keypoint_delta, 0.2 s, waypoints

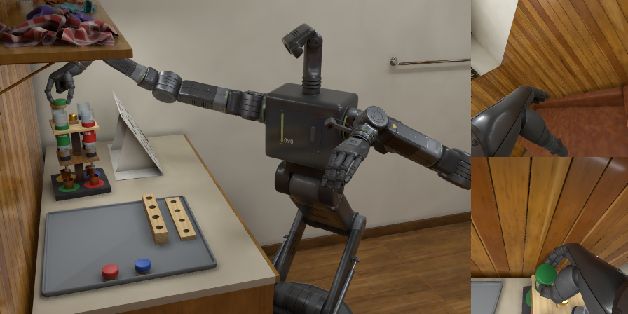R -603 482 1675, -3 94 -34, -100 0 8, 38, tips 15 19 124, 24 72 126, 6 72 125, -10 42 56, -22 42 51. L 251 529 1108, -27 87 -42, 47 50 73, 96, tips 15 12 123, 21 -106 124, 4 -106 125, -13 -107 122, -28 -104 102. Base. Camera 1665, 1 38 93, 100 -1 0

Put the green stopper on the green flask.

R492503510484500502512499500t502521495i499489498m500490497r500500500l501499501 L500500500500501499501501499 B500500500
